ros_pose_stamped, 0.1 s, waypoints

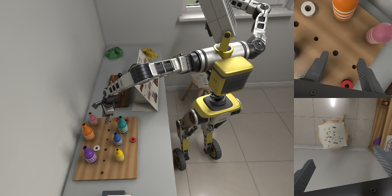R 498 -239 363, 0 0 -100, 0 100 0, 110. L 61 716 120, -8 34 -94, 99 16 -3, 54. Base. Camera -667 603 1003, 67 -15 -73, -27 -96 -5
right_pose: {position: {x: 0.4983, y: -0.2388, z: 0.3625}, orientation: {x: 0.000, y: 1.000, z: 0.000, w: 0.000}}
right_gripper: {position: 0.1100}
left_pose: {position: {x: 0.0608, y: 0.7164, z: 0.1205}, orientation: {x: -0.639, y: -0.748, z: -0.106, w: 0.145}}
left_gripper: {position: 0.0540}
base: {forward: 0.0000, left: 0.0000, turn_left: 0.000}

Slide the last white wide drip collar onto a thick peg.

right_pose: {position: {x: 0.4978, y: -0.2396, z: 0.3621}, orientation: {x: 0.000, y: 1.000, z: 0.000, w: 0.000}}
left_pose: {position: {x: 0.0147, y: 0.7468, z: 0.1147}, orientation: {x: -0.590, y: -0.785, z: -0.106, w: 0.155}}
